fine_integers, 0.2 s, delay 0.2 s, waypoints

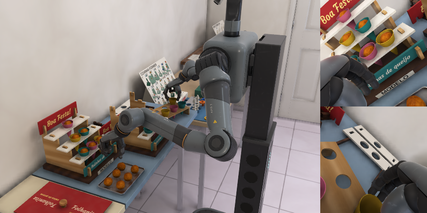R 447 -311 90, 0 1 -100, 98 20 0, 43, tips 17 16 124, 26 76 124, 6 76 124, -13 40 62. L 410 378 112, -1 0 -100, -100 -3 1, 46, tips 16 -15 124, 26 -78 125, 6 -78 124, -13 -40 67. Base. Camera -256 1287 837, 40 -81 -42, -90 -44 -1
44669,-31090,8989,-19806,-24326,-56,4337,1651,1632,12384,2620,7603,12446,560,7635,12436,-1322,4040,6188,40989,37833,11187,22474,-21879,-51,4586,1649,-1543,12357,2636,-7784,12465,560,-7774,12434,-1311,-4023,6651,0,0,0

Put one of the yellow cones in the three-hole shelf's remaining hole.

44934,-30761,12721,-19775,-24289,49,2937,1666,2075,12373,2625,7467,12475,560,7457,12473,-1316,4042,6175,40986,37819,11141,22474,-21878,-49,4620,1636,-1533,12397,2612,-7812,12522,560,-7761,12362,-1298,-4005,6676,-1,-1,0
